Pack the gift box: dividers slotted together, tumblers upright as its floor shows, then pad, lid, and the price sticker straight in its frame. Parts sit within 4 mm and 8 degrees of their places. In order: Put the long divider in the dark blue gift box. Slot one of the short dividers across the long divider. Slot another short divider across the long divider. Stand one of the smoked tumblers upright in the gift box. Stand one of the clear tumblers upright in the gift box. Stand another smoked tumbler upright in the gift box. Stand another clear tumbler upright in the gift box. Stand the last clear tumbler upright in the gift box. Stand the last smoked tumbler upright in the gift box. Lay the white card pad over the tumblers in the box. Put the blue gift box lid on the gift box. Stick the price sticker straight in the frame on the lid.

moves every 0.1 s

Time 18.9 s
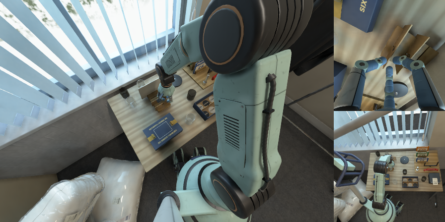C565 R497653343500600500443500582017t500484647i515509646m486508646e527524294

R501514500t500505500m504498500
R500508500t500505500i496498500m504498500
R500504500t500505500i496498500m504497500
Rt500505500i496498500m504497500
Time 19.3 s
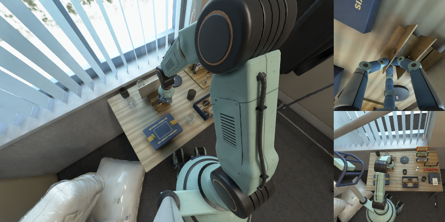C565 R497656343500600500443500582007t500490647i511507647m490506647e525527296

R500500500t500500499i496498500m504497500
Rt500499500i500499500m505497500
Ri501500500m506496499
Rt500507498i494496497m506496496
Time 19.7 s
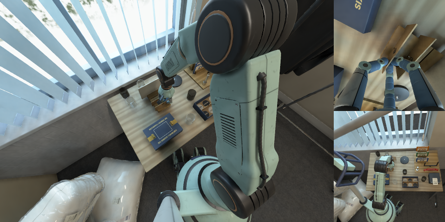C565 R497656343500600500443500582004t500488647i510506647m494504648e525527296

Rt500514493i487492492m511493491
Rt500517490i482490488m515490487
R500498500t500515491i485490489
R500489500t500514492i486490490m514489489
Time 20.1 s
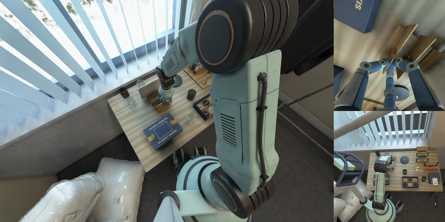C565 R498655343500600500443500582000t500492646i506505645m495505646e525527296

R501477500i486490490
R505468500499502500500m513489490
R510464499499507500500
R523466498500515500500
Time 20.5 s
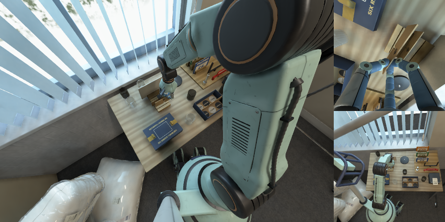C565 R501641343500600500450500587000t500492646i506505645m495505646e530520289

R535475497500523499500m515490489
R542485496500527499500
R546493495500529499500
R547498494500530499500
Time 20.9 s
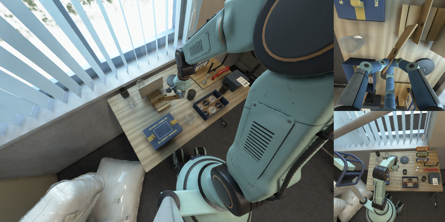C565 R520636341500600500489500599000t500492646i506505645m495505646e539514282

R546500493499530500500
R546500491499530500500
R547501490500530499500
R547502489500530498500
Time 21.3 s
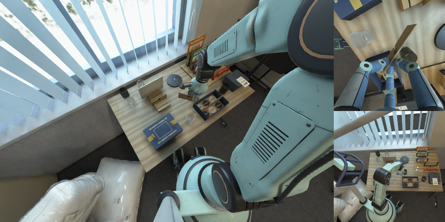C565 R540636337499600500534500594000t500492646i506505645m495505646e546511278

R546504488500529499500
R547505487500529499500
R546505486500529499500
R542505487500526499500
